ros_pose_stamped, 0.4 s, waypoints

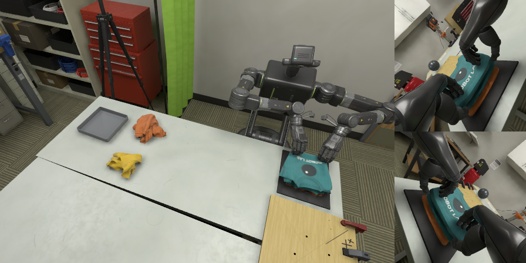R 484 124 79, 26 1 -97, 84 50 23, 30, tips 15 24 124, 21 69 125, 4 69 125, -12 70 122, -28 72 109. L 479 257 78, 25 1 -97, -87 44 -22, 30, tips 15 -24 124, 21 -69 125, 4 -69 125, -13 -70 121, -28 -72 109. Base. Camera 1385 -140 1026, -65 -21 -73, -34 94 2
right_pose: {position: {x: 0.4839, y: 0.1236, z: 0.0794}, orientation: {x: 0.497, y: 0.858, z: 0.068, w: 0.111}}
right_gripper: {position: 0.0297}
right_thumb: {thumb_x: 0.0153, thumb_y: 0.0244, thumb_z: 0.1243}
right_index: {index_x: 0.0213, index_y: 0.0691, index_z: 0.1251}
right_middle: {middle_x: 0.0038, middle_y: 0.0690, middle_z: 0.1248}
right_ring: {ring_x: -0.0123, ring_y: 0.0702, ring_z: 0.1219}
right_little: {little_x: -0.0278, little_y: 0.0723, little_z: 0.1090}
left_pose: {position: {x: 0.4788, y: 0.2569, z: 0.0778}, orientation: {x: -0.525, y: 0.842, z: -0.064, w: 0.110}}
left_gripper: {position: 0.0298}
left_thumb: {thumb_x: 0.0152, thumb_y: -0.0242, thumb_z: 0.1240}
left_index: {index_x: 0.0208, index_y: -0.0687, index_z: 0.1252}
left_middle: {middle_x: 0.0041, middle_y: -0.0694, middle_z: 0.1249}
left_ring: {ring_x: -0.0128, ring_y: -0.0702, ring_z: 0.1213}
left_little: {little_x: -0.0278, little_y: -0.0721, little_z: 0.1094}
base: {forward: 0.0000, left: 0.0000, turn_left: 0.000}

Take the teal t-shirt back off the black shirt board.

right_pose: {position: {x: 0.4854, y: 0.1236, z: 0.0677}, orientation: {x: 0.497, y: 0.858, z: 0.068, w: 0.110}}
right_gripper: {position: 0.0300}
right_thumb: {thumb_x: 0.0154, thumb_y: 0.0241, thumb_z: 0.1244}
right_index: {index_x: 0.0212, index_y: 0.0693, index_z: 0.1251}
right_middle: {middle_x: 0.0038, middle_y: 0.0684, middle_z: 0.1245}
right_ring: {ring_x: -0.0124, ring_y: 0.0702, ring_z: 0.1219}
right_little: {little_x: -0.0277, little_y: 0.0721, little_z: 0.1090}
left_pose: {position: {x: 0.4794, y: 0.2567, z: 0.0659}, orientation: {x: -0.525, y: 0.841, z: -0.064, w: 0.110}}
left_gripper: {position: 0.0300}
left_thumb: {thumb_x: 0.0153, thumb_y: -0.0240, thumb_z: 0.1240}
left_index: {index_x: 0.0208, index_y: -0.0685, index_z: 0.1252}
left_middle: {middle_x: 0.0041, middle_y: -0.0696, middle_z: 0.1250}
left_little: {little_x: -0.0278, little_y: -0.0720, little_z: 0.1094}
base: {forward: -0.0001, left: 0.0002, turn_left: 0.000}
